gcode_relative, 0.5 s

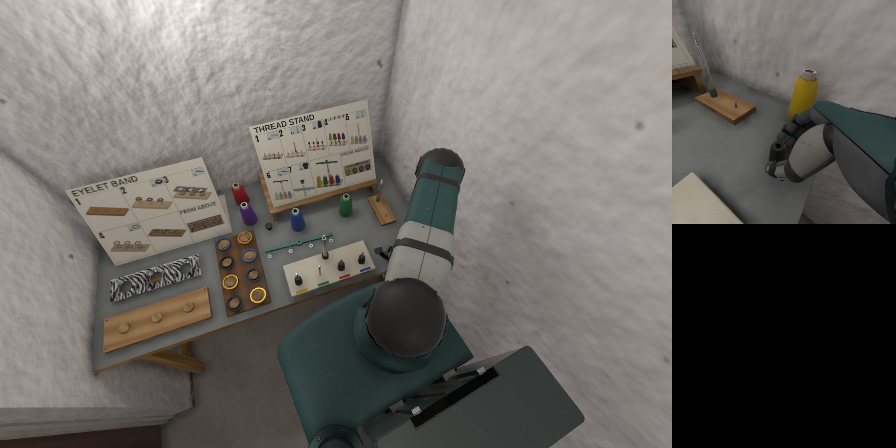R 349 -257 28, 57 6 -82, 10 -100 0, 34, tips 15 22 124, 21 72 125, 4 72 125. Base. Camera 1 143 1021, 46 -23 -86, -44 -90 0

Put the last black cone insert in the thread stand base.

G91 G1 X0.0 Y0.0 Z0.0 A0.0 B0.0 C0.0 S22.6
M100 (thumb) 0.7 7.6 0.0
M100 (index) 0.0 -7.1 0.0
M100 (middle) 0.0 -5.1 0.1
